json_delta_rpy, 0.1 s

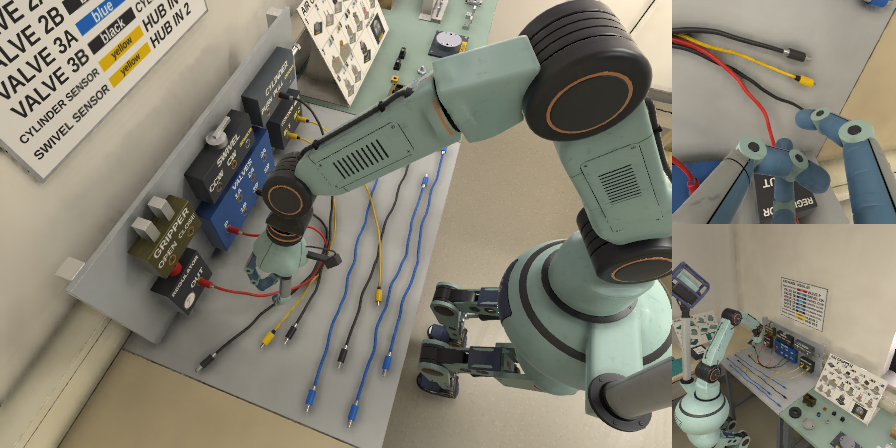R 505 228 120, 12 30 -94, 33 89 33, 31, tips 0 29 103, 18 10 147, -18 11 147. Base. Camera 312 435 787, 17 -49 -86, -94 -34 1

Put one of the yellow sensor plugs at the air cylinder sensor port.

{"arm": {"position": {"x": -1.5, "y": 12.7, "z": -13.3}, "rotation": {"roll": -0.5, "pitch": 0.2, "yaw": 2.9}}}
